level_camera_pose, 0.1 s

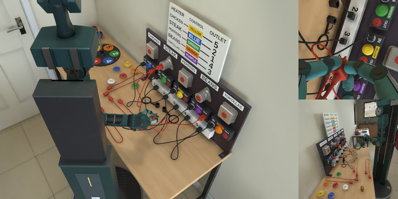R 32 1132 924, 56 38 74, 46 -88 11, 12, tips 0 -21 151, 1 1 149, -18 11 151. Base. Camera 1308, 1 73 68, 100 -1 0
R508783481556538574546412511012t500500500i500500500m500500500 B500500500

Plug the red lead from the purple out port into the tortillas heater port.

R508783479556537574546412510001t499518490i499499500m517481487 B456500500
